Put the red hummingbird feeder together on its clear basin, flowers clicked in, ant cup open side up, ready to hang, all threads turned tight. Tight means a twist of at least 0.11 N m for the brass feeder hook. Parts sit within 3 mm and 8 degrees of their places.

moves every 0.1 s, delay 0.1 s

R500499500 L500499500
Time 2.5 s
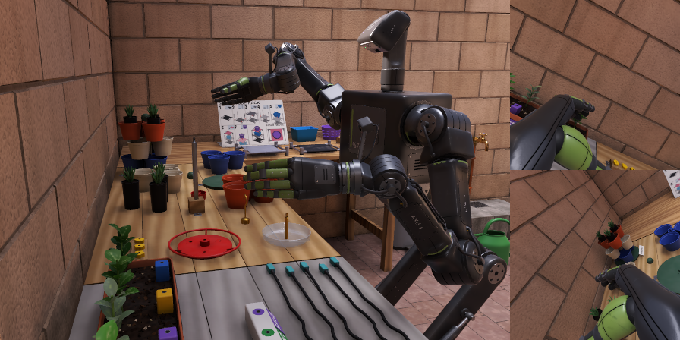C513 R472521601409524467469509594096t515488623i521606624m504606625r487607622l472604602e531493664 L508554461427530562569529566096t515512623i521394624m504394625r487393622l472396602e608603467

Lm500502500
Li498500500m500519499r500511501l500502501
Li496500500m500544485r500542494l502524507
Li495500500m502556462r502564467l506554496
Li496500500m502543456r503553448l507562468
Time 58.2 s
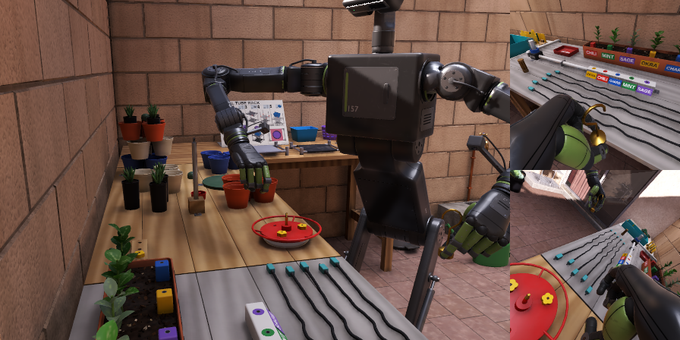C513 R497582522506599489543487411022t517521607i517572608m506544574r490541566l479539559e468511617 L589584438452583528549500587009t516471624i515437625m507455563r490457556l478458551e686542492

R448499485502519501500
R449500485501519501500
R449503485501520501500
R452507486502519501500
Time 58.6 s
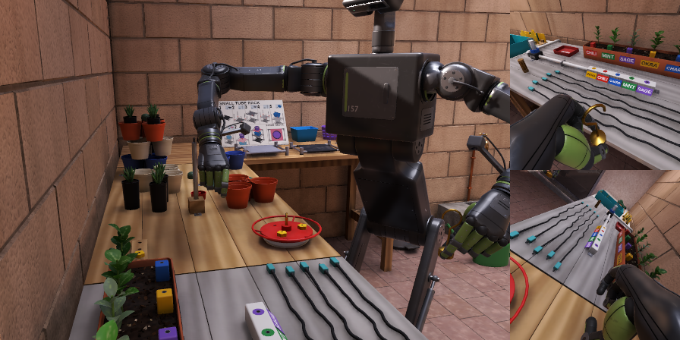C513 R477583516503600491520490402022t517521607i517572608m506544574r490541566l479539559e468511614 L589584438452583528549500587009t516471624i515437625m507455563r490457556l478458551e686542492

R458511487502517501500e500494476 Le500500500
R462516488501516500500e503482467
R459520487501517500500e505483457
R455524487502519501500e507496455
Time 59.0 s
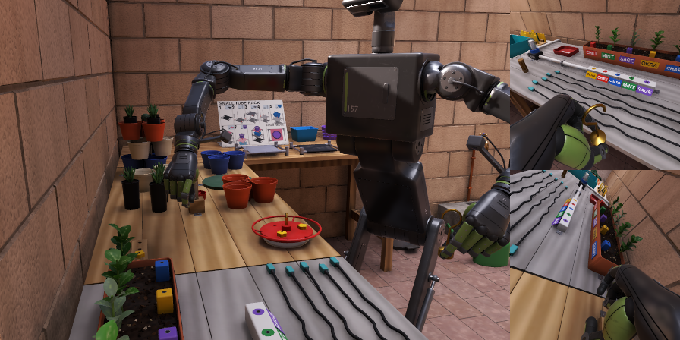C513 R458588509501600493493493400022t517521607i517572608m506544574r490541566l479539559e469507603 L589584438452583528549500587009t516471624i515437625m507455563r490457556l478458551e686542492

R456528487502520501500e509509459
R458532489502519500500e511522460
R462534490501517500500e512535463
R469534492501514500500e514544471
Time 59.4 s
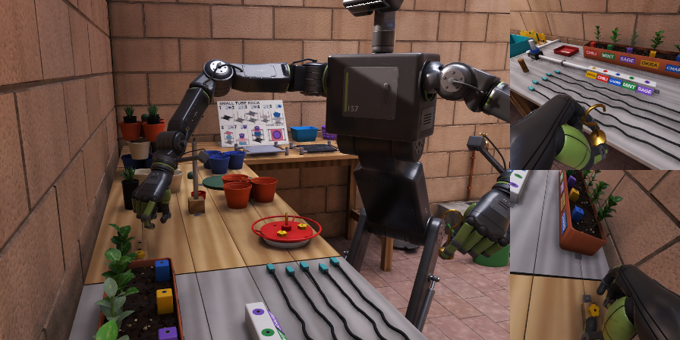C513 R436601503499600497462497407022t517521607i517572608m506544574r490541566l479539559e474515582 L589584438452583528549500587009t516471624i515437625m507455563r490457556l478458551e686542492

R483532496501509500500
R494527500
R500520502
R501514503
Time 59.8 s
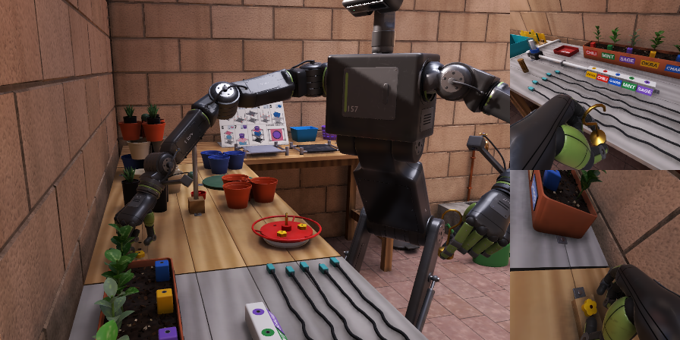C513 R429612500499600498453497412022t517521607i517572608m506544574r490541566l479539559e477526577 L589584438452583528549500587009t516471624i515437625m507455563r490457556l478458551e686542492

hold
R501502502
hold
R501500501t500501500
hold
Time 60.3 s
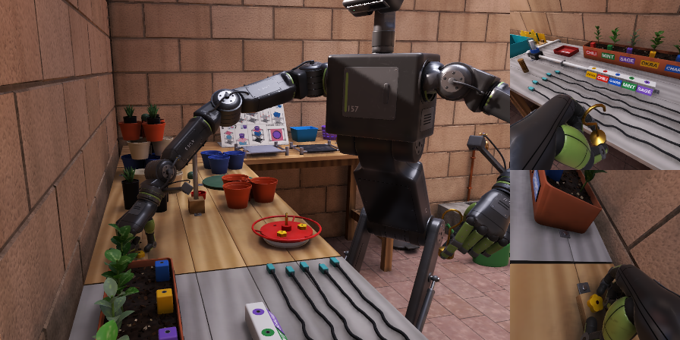C513 R430616501499600498453497412022t516521606i517572608m506544574r490541566l479539559e479530576 L589584438452583528549500587009t516471624i515437625m507455563r490457556l478458551e686542492

R501498500
R500496500
R499498499
R499501499
R501502500
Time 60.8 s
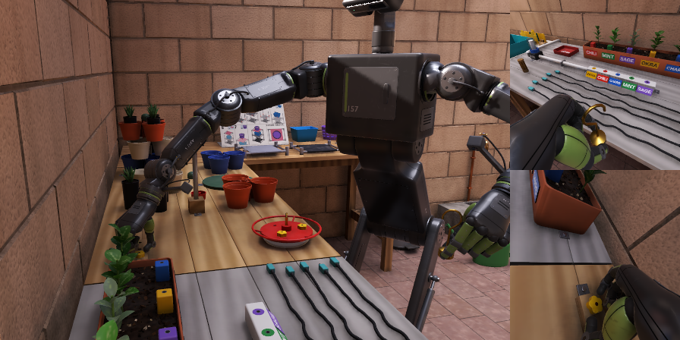C513 R429616500499600498453497412021t516522606i517572608m506544574r490541566l479539559e480531575 L589584438452583528549500587009t516471624i515437625m507455563r490457556l478458551e686542492

hold
hold
Rt501504501i500495500
R501499502
Rt501504500i501495500
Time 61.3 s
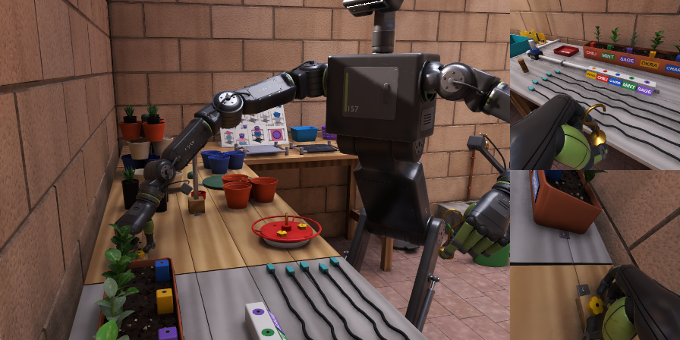C513 R429616500499600498453497412021t516522606i517572608m506544574r490541566l479539559e480532575 L589584438452583528549500587009t516471624i515437625m507455563r490457556l478458551e686542492

R500499501t501503500i501495500
Ri501495500
Rt500502500i500495500
Rt500503500i500495500
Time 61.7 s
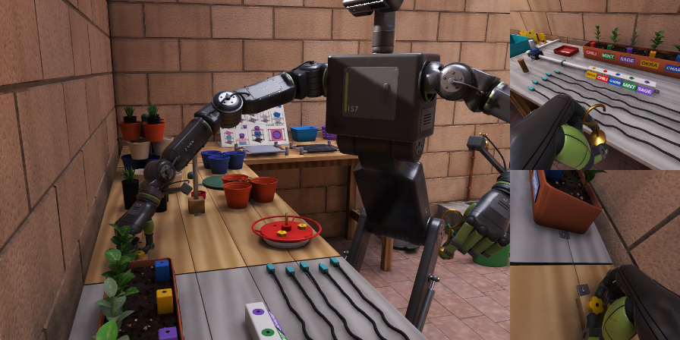C513 R429616500499600498453497412013t517526606i518565608m506544574r490541566l479539559e480531575 L589584438452583528549500587009t516471624i515437625m507455563r490457556l478458551e686542492

Rt500501500i500498499
R500498502t501503498i501496497m500500497r500500498l500500498
R500496502t500506497i501494496r500500497
R501492501m500500497l501500497
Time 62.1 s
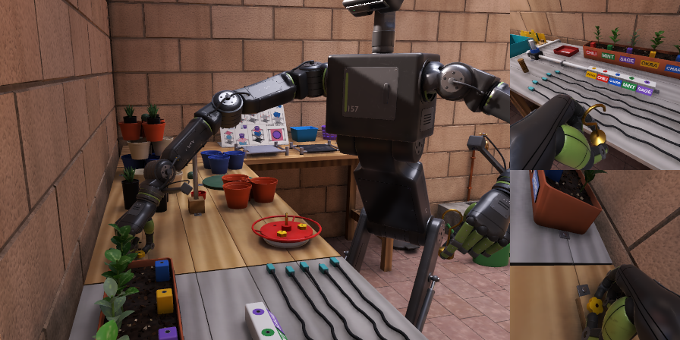C513 R429616500499600498453497412011t517527606i518563607m506544573r490541565l479539558e479531576 L589584438452583528549500587009t516471624i515437625m507455563r490457556l478458551e686542492

R501487500t500506498i501492498m500500497r500500497l501501497
R501480501m500500497r500500497
R501476501m500500497l500500498
R501477501t501506497m500500497r500500497l500500498
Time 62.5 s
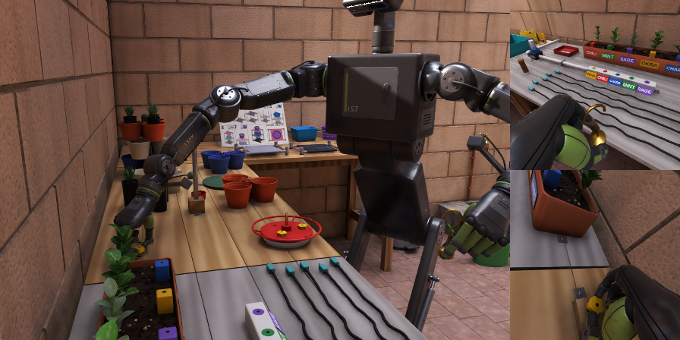C513 R429610500499600498453497412010t517528607i518563608m506544569r490540561l479540555e477523577 L589584438452583528549500587009t516471624i515437625m507455563r490457556l478458551e686542492

R501483501
R500490501i502492496m500500497r500501497l500501498
hold
Rm500500497r500501498l500501498
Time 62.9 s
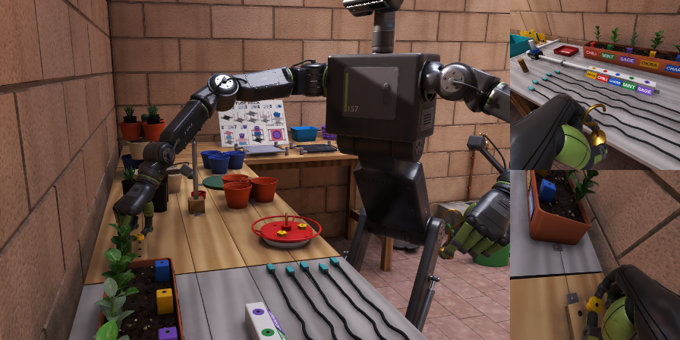C513 R429604500499600498453497412010t517528607i518563608m506544566r490541559l479540553e476519578 L589584438452583528549500587009t516471624i515437625m507455563r490457556l478458551e686542492

hold
hold
Rm500501499r500501499l500501499
R501499502
R502499502
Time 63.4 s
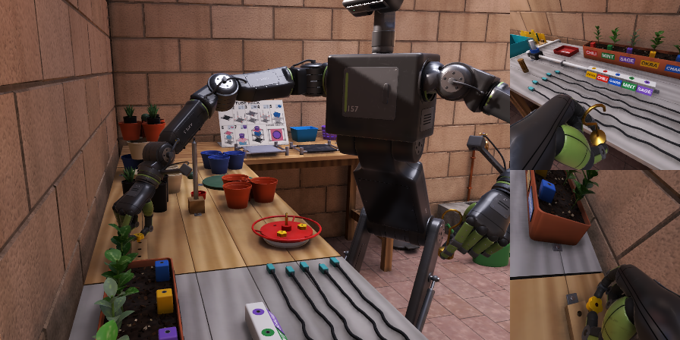C513 R429604500499600498453497412010t517528607i518563608m506545563r490542557l478542551e476519578 L589584438452583528549500587009t516471624i515437625m507455563r490457556l478458551e686542492

hold
hold
hold
B497501499
B489505496
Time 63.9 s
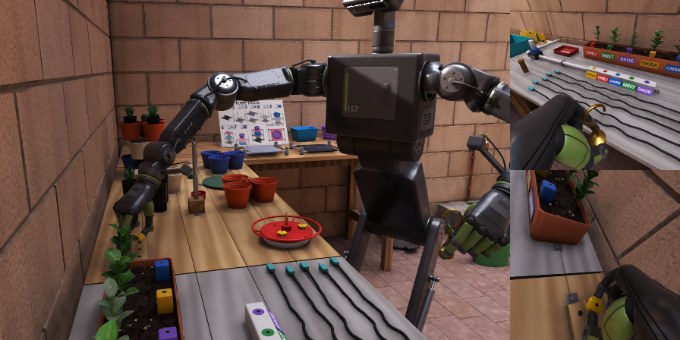C513 R430604500499600498453497412011t517528607i518563608m506545563r490542556l478542551e476518578 L589584438452583528549500587009t516471624i515437625m507455563r490457556l478458551e686542492

B476511491
B464517487
B454521484
B448524482
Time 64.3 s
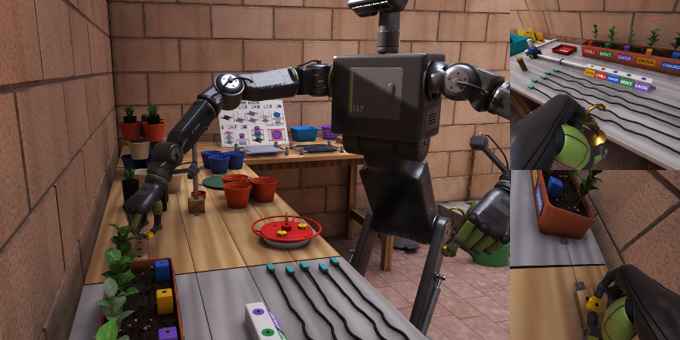C513 R438605511499600498450498413011t517528607i518563608m506545563r490542556l478542551e489517590 L595584444453583529552499586009t516471624i515437625m507455563r490457556l478458551e698541496

B444526480
B444526479
B447525480
B453522483
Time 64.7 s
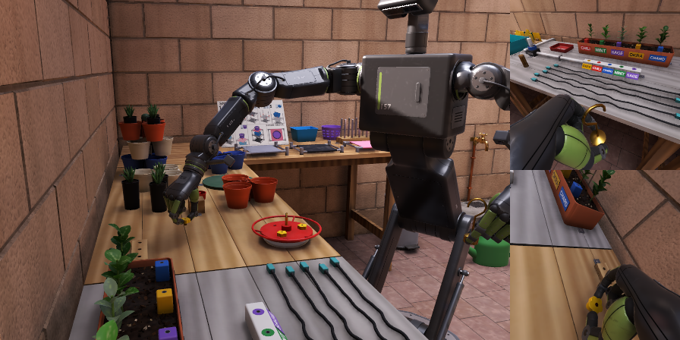C513 R458604532498600498445497417011t517528607i518563608m506545563r490542556l478542551e514519608 L612584457454583532557500582009t516471624i515437625m507455563r490457556l478458551e715542501

B461518486
B471513490
B483508494
hold
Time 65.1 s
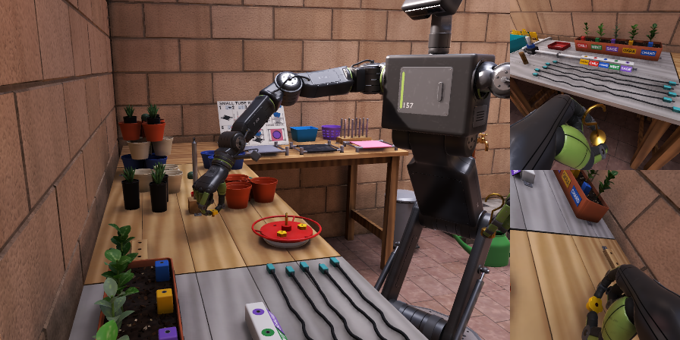C513 R473603545498600498442497419011t517528607i518563608m506545563r490542556l478542551e528519617 L623584464455583533560500580009t516471624i515437625m507455563r490457556l478458551e725542504

hold
hold
hold
hold
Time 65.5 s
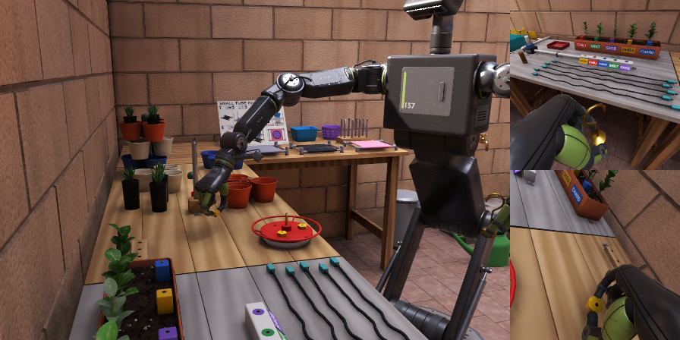C513 R472605545499600498442498419011t517528607i518563608m506545563r490542556l478542551e528519617 L621584463456583534560499580009t516471624i515437625m507455563r490457556l478458551e725542504

hold
hold
hold
hold
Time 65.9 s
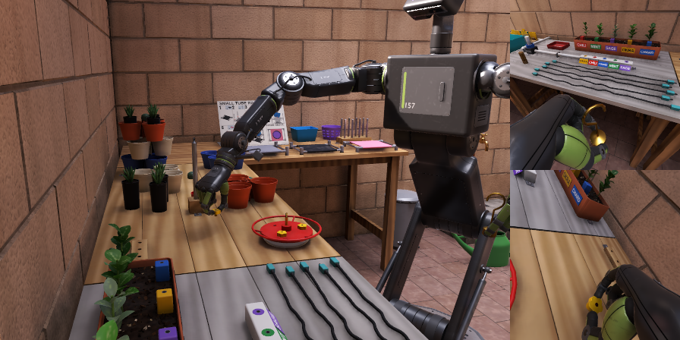C513 R472604545498600498442497419011t517528607i518563608m506545563r490542556l478542551e528518617 L622584464455583534560500580009t516471624i515437625m507455563r490457556l478458551e725542504

hold
R509498501500497500500
R519497501500493500500
R530495501500489500500
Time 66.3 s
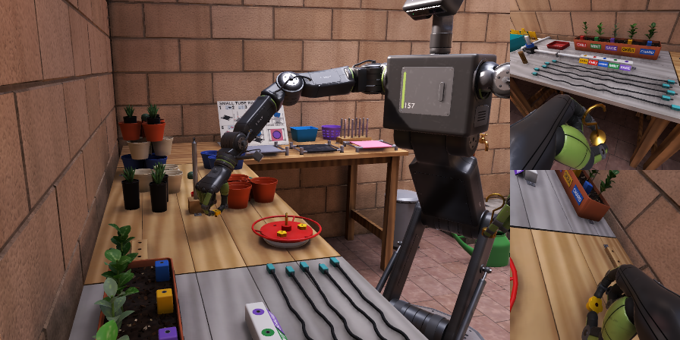C513 R473604545499600498443498418011t517528607i518563608m506545563r490542556l478542551e528518618 L622584463456583534560500580009t516471624i515437625m507455563r490457556l478458551e725542504

R538495500500485500500
R543496500500483500500
R546496499500482500500
R547495499500482500500
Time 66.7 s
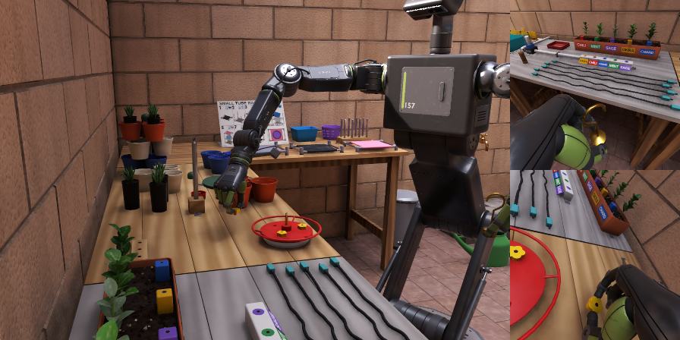C513 R491603545499600498464498407011t517528607i518563608m506545563r490542556l478542551e526509624 L622584464456583534560500580009t516471624i515437625m507455563r490457556l478458551e725542504

R546496500500482500500
R543500500500483500500
R537505500500486500500
R524511501500491499500
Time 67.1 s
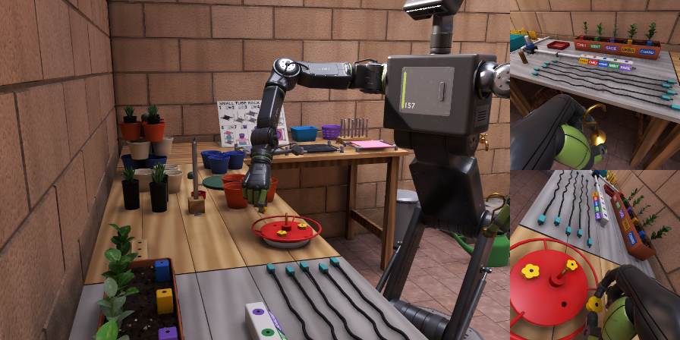C513 R510603545499600498489498401011t517528607i518563608m506545563r490542556l478542551e525507627 L622584464456583534560500580009t516471624i515437625m507455563r490457556l478458551e725542504

R511515501500496499500
R503511501
hold
R500499501
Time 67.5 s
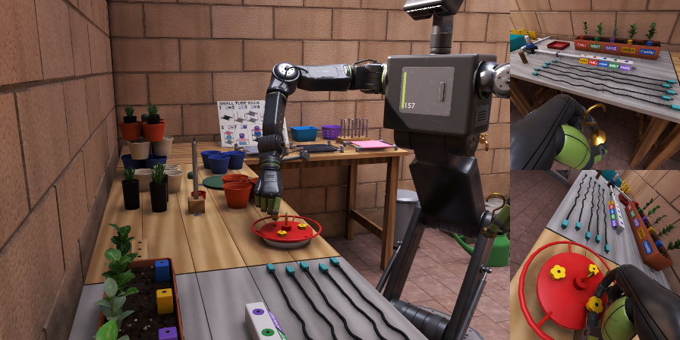C513 R515608545500600498495498400011t517528607i518563608m506545563r490542556l478542551e525511627 L622584463456583534560500580009t516471624i515437625m507455563r490457556l478458551e725542504

hold
hold
R499504501
R498509500
R499510501
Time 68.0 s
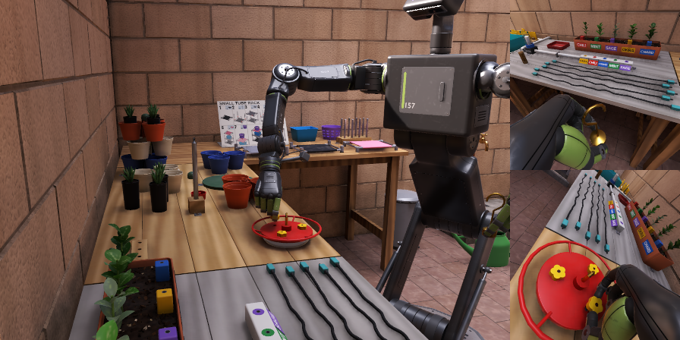C513 R514609545500600498495498400011t517528607i518563608m506545563r490542556l478542551e525514627 L622584464456583534560500580009t516471624i515437625m507455563r490457556l478458551e725542504

R500507500
R501506501i500493497r499501499
R500505501
R500503501
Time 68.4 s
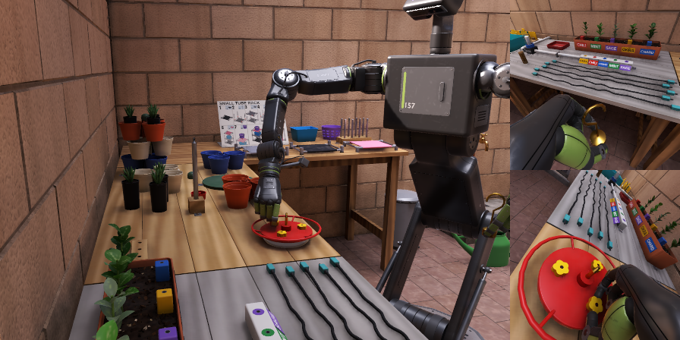C513 R514612544500600498495498400011t517528607i518563608m506545563r490543556l478542551e526516626 L622584463456583534560500580009t516471624i515437625m507455563r490457556l478458551e725542504

hold
hold
hold
hold
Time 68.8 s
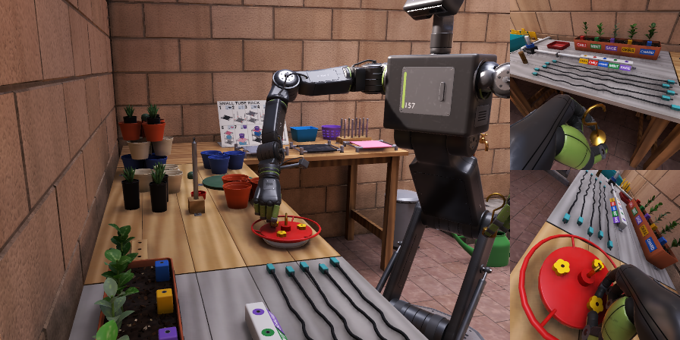C513 R514613544500600498495498400010t518529606i518564608m506545563r490543556l478542551e526517626 L622584463456583534560500580009t516471624i515437625m507455563r490457556l478458551e725542504

Rt501504498i501493498
R501500502t500502499i500497499
Rt500499500i500501500
R501499502t500497500i500503500
R500493502499500500500t499494502i499505500
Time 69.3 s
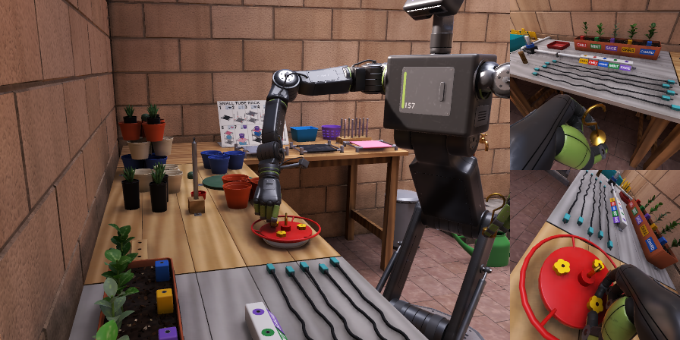C513 R514613544500600498495498400011t517528606i517565608m506545563r490543556l478542551e526516626 L622584463456583534560500580009t516471624i515437625m507455563r490457556l478458551e725542504

R500487500498500500500t499492501i499507499m500499505r500499502l500499501
R500487493494500500500t499496500m500499506r500498506l501498505
R500492487491500501500i500503500m500500506r500499505l500498504
R500498488491500501500m500500506r500499503l501498506
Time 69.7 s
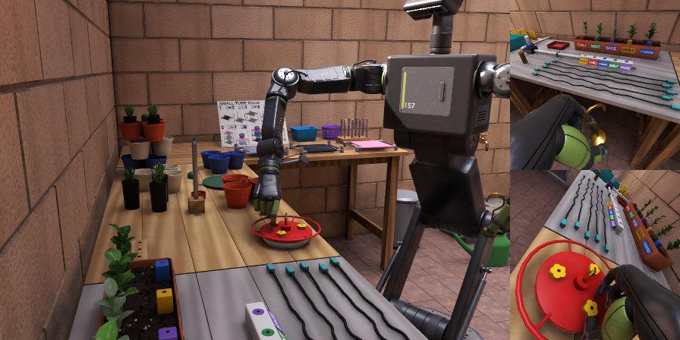C513 R514609543500600494495494400021t517521607i517571608m506544567r490542558l478541552e525515628 L622584463456583534560500580009t516471624i515437625m507455563r490457556l478458551e725542504

R499502491492500500500i500499500m500500505r501498504
R499506496m500500504l501499504
R500508500r500499503
R501512501m500500501r500500502
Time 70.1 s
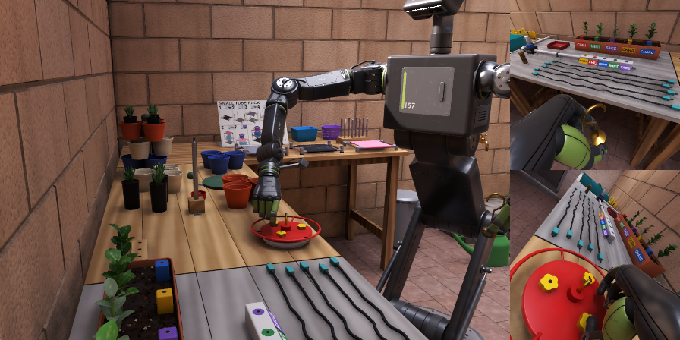C513 R514609538499599483495483402020t517522606i517572608m506544573r491539564l479539558e526524630 L622584464456583534560500580009t516471624i515437625m507455563r490457556l478458551e725542504

R501515501500500500500
R501515501r500501501
R502515501
Rt499499503
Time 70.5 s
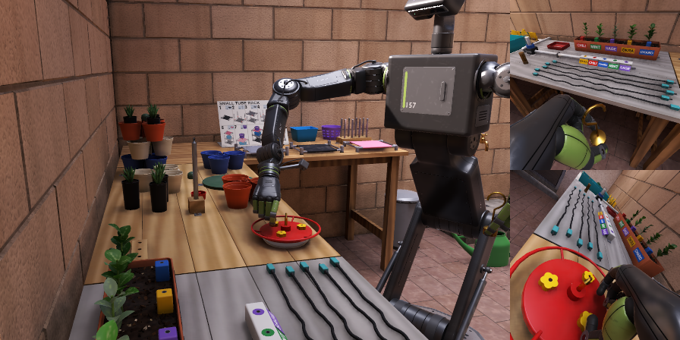C513 R513610538499599484494483402019t517523604i517571608m506544574r490540565l479539559e526524630 L623583464455583533560500580009t516471624i515437625m507455563r490457556l478458551e725542504

Rr500500501
R502513501
R503506500t498498504
R503496500
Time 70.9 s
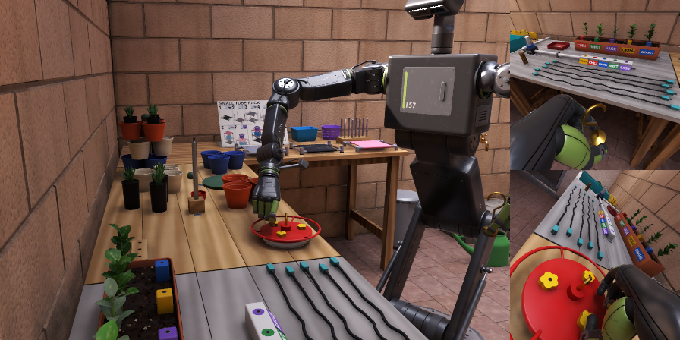C513 R513610538499599484494484401019t518524604i517571608m506544574r490540566l479539559e526524629 L623584464455583534560500580009t516471624i515437625m507455563r490457556l478458551e725542504

R502483500498499500500t498497504
R501471501
R503469502t501500499
R503476502t501501498
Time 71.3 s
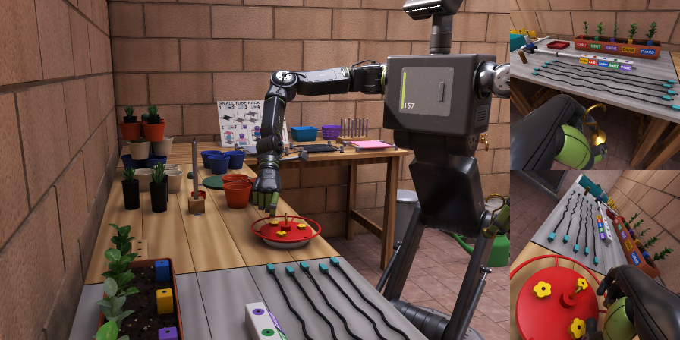C513 R514601537499598483495483402022t516521608i517571608m506544574r490540566l479539559e525514631 L622584463456583534560500580009t516471624i515437625m507455563r490457556l478458551e725542504

R501487501
hold
hold
Rt500501500
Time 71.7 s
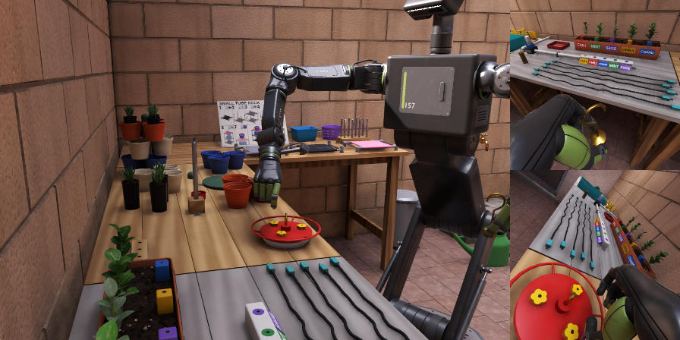C513 R514598538499599483495483402021t516522607i517571608m506544574r490540566l479539559e525511631 L622584463456583534560500580009t516471624i515437625m507455563r490457556l478458551e725542504

hold
Rt501499504i499504506
Rt501490513i498514515
Rt500477517i498526516
Rt499470512i500529509
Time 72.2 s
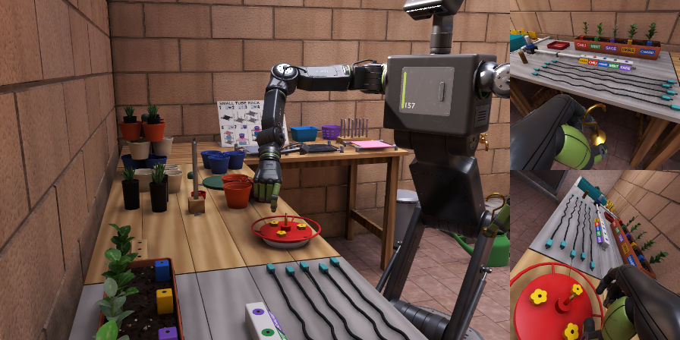C513 R514598538499598483495483402030t517517615i515581619m506544574r490540566l479539559e525511631 L622584464456583534560500580009t516471624i515437625m507455563r490457556l478458551e725542504

Rt499475504i501519502
Rt499486499i501508499
Rt499495499
Rt499498500
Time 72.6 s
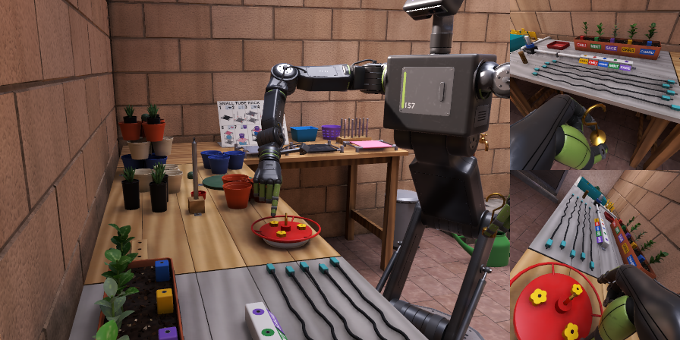C513 R514598538499599483495483402070t516489623i515603624m506544574r490540566l479539559e525511631 L622584463456583534560500580009t516471624i515437625m507455563r490457556l478458551e725542504

hold
hold
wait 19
R501496510500503499500t500510501i500495500
R501494518500506498500
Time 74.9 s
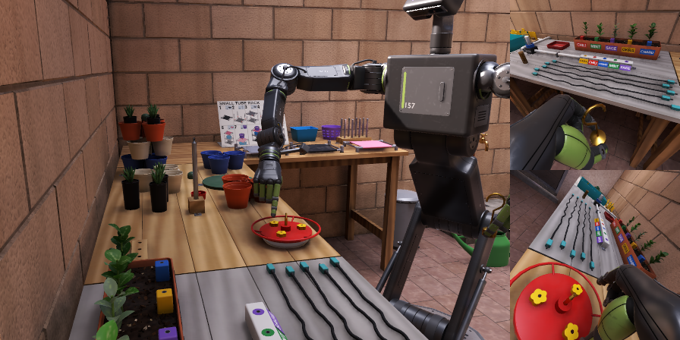C513 R514598538499599483495483402070t515488623i515602625m506544574r490540566l479539559e525509631 L622584463456583534560500580009t516471624i515437625m507455563r490457556l478458551e725542504

R500493518499507498500
R500495515499506498500t500505500
R500496514500505498500i500504498
R500496514500505498500i500506498
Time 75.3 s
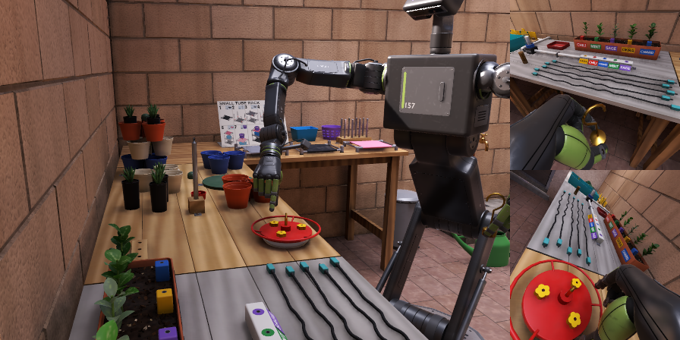C513 R514596544500598482486482403055t515498624i515593627m506544574r490540566l479539559e525503633 L622584464456583534560500580009t516471624i515437625m507455563r490457556l478458551e725542504

R499495513500505498500t500506501i500503499r500500499e501490506
R499495514500505498500t500501500i500504498r499500500e500496511
R500496516500506498500e499500517
R499495518500507498500e500499520
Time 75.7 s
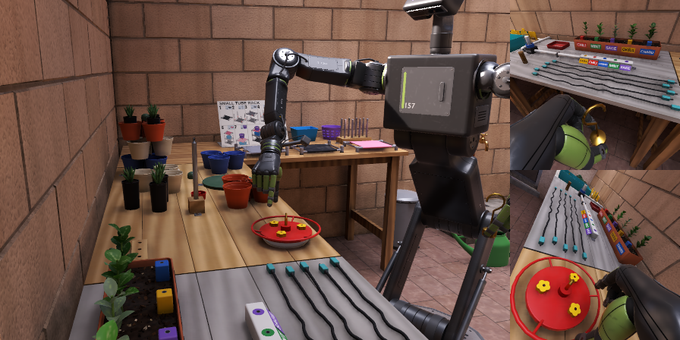C513 R513594550502598482478483404051t515502625i515593627m506544574r490540566l479539559e525499636 L622584463456583534560500580009t516471624i515437625m507455563r490457556l478458551e725542504

R499495520501507498500e500500520
R500495521501507498500e501500522
R500493520500507498500r501500500e502499523
R499493529500511497500t500503501i500506499e504501532
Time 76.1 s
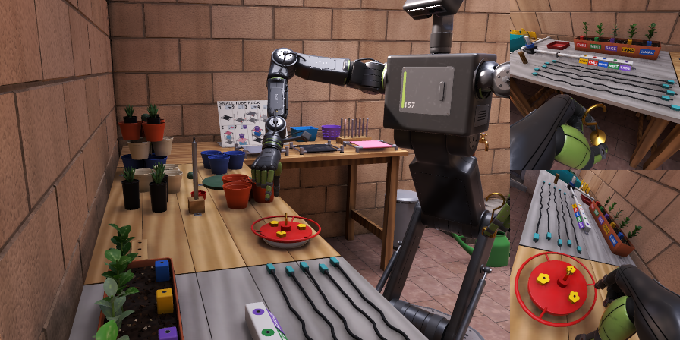C513 R513592559503598482466484407053t515501624i515593627m506544574r490540566l479539559e526499648 L622584464456583534560500580009t516471624i515437625m507455563r490457556l478458551e725542504

R498490539499515495500t500508501i500501500m500500499r500501498l500501499e508502547
R497489546499517494500t500513501i500495501m500500497r500500497l501500497e512507552
R495491548499518494500t500512500i500492501l501500497e517512555
R492493547499518494500t500493499i500507498m500499500r500500499l501500500e521517553
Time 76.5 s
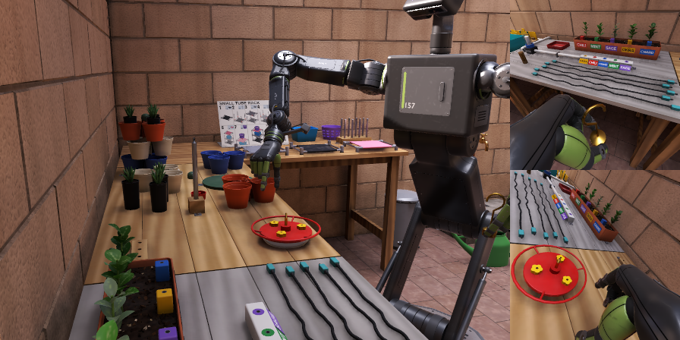C513 R512588575505598480445486418043t515510625i515592628m506544572r490540564l479539558e531502671 L622584464456583534560500580009t516471624i515437625m507455563r490457556l478458551e725542504

R490496546498518494500i500507497m500500503r500500502l500500503e525523551
R487497545498518495500i500505498r500500503e527524547
R485499546498518495500e530523540
R482500543497517496500i500497500e528518532
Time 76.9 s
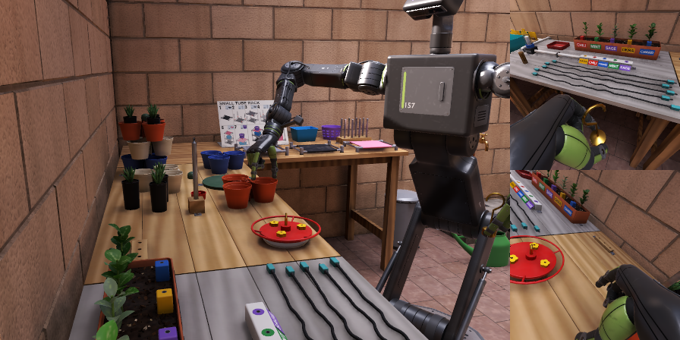C513 R508586592507597475426489434053t515502624i515596626m506543574r490540565l479539559e540509687 L622584464456583534560500580009t516471624i515437625m507455563r490457556l478458551e725542504

R478499541496518496500e523509524 Le501499500
R473499537496518496500
R469500537496519496500
R465498531495519498500
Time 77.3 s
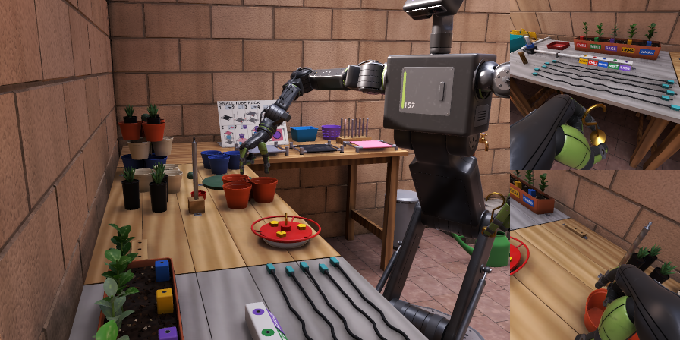C513 R498586609506595469410491456053t515500624i515593626m506544574r490540566l479539560e549514698 L622584464456583534560500580009t516471624i515437625m507455563r490457556l478458551e725542504

R463499526495518498500
R462499525495518498500
R461499524495518498500
R461499524495518498500
